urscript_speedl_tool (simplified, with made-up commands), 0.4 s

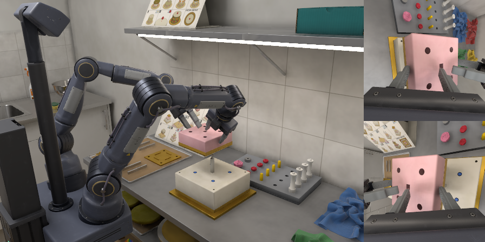R 113 474 1193, -22 80 56, 66 54 -52, 65. L 36 476 1279, 53 81 -27, 45 -53 -71, 65. Base. Camera 749, -1 33 94, 100 3 0

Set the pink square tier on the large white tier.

right: speedl(in_tool([-0.022, 0.099, -0.044, 0.01, 0.00, 0.00]), a=5)
right: rq_move(106)
left: speedl(in_tool([-0.023, 0.076, 0.078, 0.00, 0.00, 0.00]), a=5)
left: rq_move(106)
set_base([0.000, 0.000, 0.000])
